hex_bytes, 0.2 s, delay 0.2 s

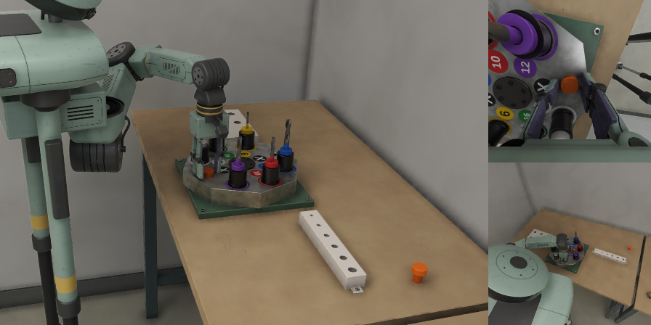R -53 703 1378, 0 100 0, -89 0 -46, 40. Base. Camera 787, 2 44 90, 100 -5 0

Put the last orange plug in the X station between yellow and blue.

8017FF63E800800800AAC800800800
